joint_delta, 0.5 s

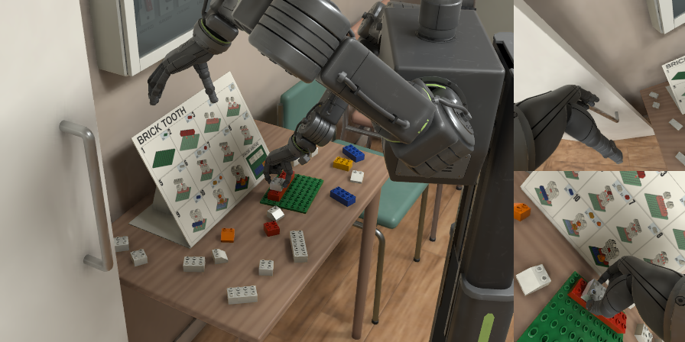R joints 5 75 -65 107 -12 -41 107, 334 -392 46, 0 -1 -100, 96 -27 0, 17, tips 12 18 104, 12 59 105, 6 37 56, -8 35 50, -18 34 46. L joints 138 28 -115 117 90 -68 86, 471 52 517, 0 0 -100, -100 0 0, 81, tips 13 10 103, 18 -89 104, 3 -90 105, -11 -90 102, -24 -88 86. Torso joints 812. Base. Camera 248 1093 1058, 8 -83 -55, -100 -10 0

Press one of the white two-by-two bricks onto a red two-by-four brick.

R498487500483492505503483t504529490i505472489m500500501r500499500l500500500 L499499500499500500500500 B500500500
